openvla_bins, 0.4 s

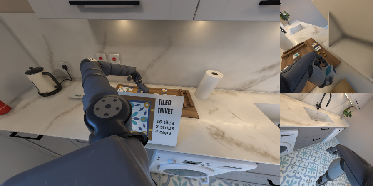R 521 461 -21, 0 73 68, 91 -28 30, 96, tips 15 -12 123, 21 106 124, 4 106 125, -13 107 122, -28 104 102. L 16 55 729, -15 90 42, -90 -30 32, 27, tips 15 -16 125, 16 -74 125, 7 -43 65, -10 -42 57, -21 -40 52. Base. Head 66 43. Camera 601, 0 -73 -68

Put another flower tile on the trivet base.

128 128 128 128 128 128 255 128 128 128 128 128 128 128 128 128 128 128 128 128 128 128 101 110 147 128 190 186 34 128 128 128 128 128 128 128 127 127 128 128 128 128 128 128 128 128 128 128 128
